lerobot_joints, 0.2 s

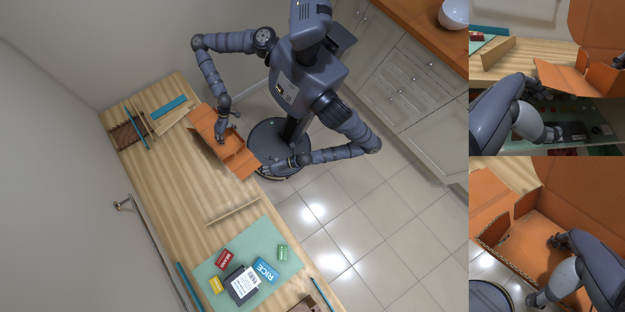R joints 73 51 -106 127 39 -52 85, 391 -90 831, -23 24 -94, 95 26 -17, 96, tips 18 -9 123, 21 106 124, 5 106 125, -13 107 121, -28 104 102. L joints -42 34 -9 128 28 -13 41, 323 148 800, 28 -69 -66, -96 -17 -23, 60, tips 15 -9 124, 21 -84 126, 4 -84 125, -12 -85 122, -28 -87 109. Torso joints 688. Base. Camera 611 376 1995, -14 -28 -95, -82 58 -5
{"right_j1.pos": 73.2, "right_j2.pos": 50.9, "right_j3.pos": -105.7, "right_j4.pos": 127.2, "right_j5.pos": 38.7, "right_j6.pos": -52.1, "right_j7.pos": 84.9, "right_grip.pos": 100, "right_thumb_x.pos": 18.1, "right_thumb_y.pos": -9.1, "right_thumb_z.pos": 122.5, "right_index_x.pos": 21.2, "right_index_y.pos": 105.7, "right_index_z.pos": 124.1, "right_middle_x.pos": 4.5, "right_middle_y.pos": 106.3, "right_middle_z.pos": 125.1, "right_ring_x.pos": -12.7, "right_ring_y.pos": 107.1, "right_ring_z.pos": 121.1, "right_little_x.pos": -27.8, "right_little_y.pos": 104.2, "right_little_z.pos": 102.3, "left_j1.pos": -42.0, "left_j2.pos": 34.0, "left_j3.pos": -8.9, "left_j4.pos": 128.4, "left_j5.pos": 27.7, "left_j6.pos": -12.8, "left_j7.pos": 40.8, "left_grip.pos": 62, "left_thumb_x.pos": 15.1, "left_thumb_y.pos": -9.2, "left_thumb_z.pos": 124.5, "left_index_x.pos": 20.7, "left_index_y.pos": -83.6, "left_index_z.pos": 125.5, "left_middle_x.pos": 3.9, "left_middle_y.pos": -84.4, "left_middle_z.pos": 125.3, "left_ring_x.pos": -12.5, "left_ring_y.pos": -84.8, "left_ring_z.pos": 121.8, "left_little_x.pos": -27.7, "left_little_y.pos": -87.0, "left_little_z.pos": 109.2, "t1.pos": 688.0, "forward.pos": 0.0, "left.pos": 0.0, "turn_left.pos": 0.0}

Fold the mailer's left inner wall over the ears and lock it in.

{"right_j1.pos": 73.1, "right_j2.pos": 50.6, "right_j3.pos": -107.4, "right_j4.pos": 123.8, "right_j5.pos": 44.7, "right_j6.pos": -48.6, "right_j7.pos": 80.9, "right_grip.pos": 100, "right_thumb_x.pos": 13.2, "right_thumb_y.pos": -7.5, "right_thumb_z.pos": 122.7, "right_index_x.pos": 21.1, "right_index_y.pos": 105.7, "right_index_z.pos": 124.2, "right_middle_x.pos": 4.6, "right_middle_y.pos": 106.3, "right_middle_z.pos": 125.1, "right_ring_x.pos": -17.5, "right_ring_y.pos": 96.7, "right_ring_z.pos": 124.3, "right_little_x.pos": -27.7, "right_little_y.pos": 104.4, "right_little_z.pos": 102.4, "left_j1.pos": -37.9, "left_j2.pos": 43.5, "left_j3.pos": -9.6, "left_j4.pos": 132.7, "left_j5.pos": 31.0, "left_j6.pos": -18.2, "left_j7.pos": 41.5, "left_grip.pos": 63, "left_thumb_x.pos": 15.3, "left_thumb_y.pos": -9.4, "left_thumb_z.pos": 124.9, "left_index_x.pos": 21.0, "left_index_y.pos": -84.0, "left_index_z.pos": 125.5, "left_middle_x.pos": 3.9, "left_middle_y.pos": -84.6, "left_middle_z.pos": 124.6, "left_ring_x.pos": -12.5, "left_ring_y.pos": -84.6, "left_ring_z.pos": 121.8, "left_little_x.pos": -27.4, "left_little_y.pos": -87.7, "left_little_z.pos": 108.8, "t1.pos": 686.9, "forward.pos": 0.0, "left.pos": 0.0, "turn_left.pos": 0.0}
